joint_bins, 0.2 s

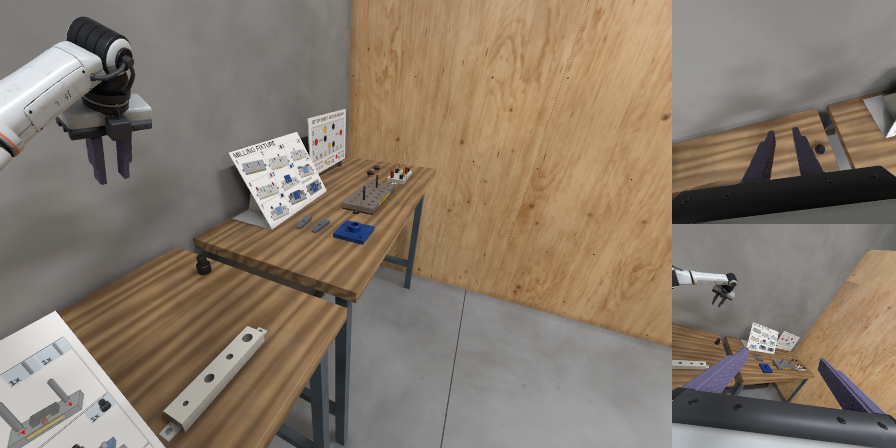R joints 66 47 3 139 -93 79 7, 372 -130 1395, 67 74 -7, 69 -59 42, 128. L joints 116 67 -87 58 -128 106 62, 446 724 1206, 5 53 -85, 100 -9 0, 32. Torso joints 401. Base. Head 28 28. Camera 152 43 1398, 78 41 -47, 47 -88 0

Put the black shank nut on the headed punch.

129 128 127 128 128 128 129 255 128 128 128 128 128 128 128 63 128 160 126 109 128 128
